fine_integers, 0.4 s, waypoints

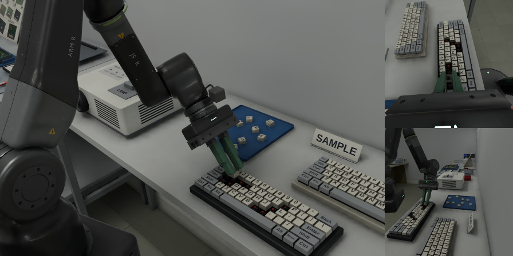R 376 -235 63, -20 -60 -78, -95 32 0, 14. Camera -225 -534 573, 72 46 -52, 49 -87 -10
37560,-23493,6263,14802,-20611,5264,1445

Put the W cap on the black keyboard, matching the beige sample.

37659,-23669,5063,14834,-20570,5283,0
